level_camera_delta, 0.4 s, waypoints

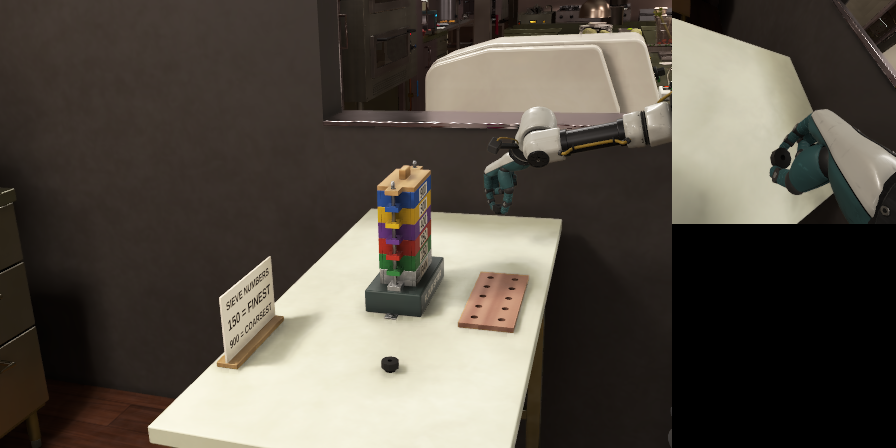R 350 508 1663, 0 100 0, -47 0 88, 12, tips 15 28 124, 15 66 126, 6 44 66, -9 41 58, -21 40 53. Base. Camera 1375, -1 31 95, 100 5 0

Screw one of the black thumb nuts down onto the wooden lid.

R464437477499464500488t501516496i502485496m500501498r499501499l500501498 B500500500
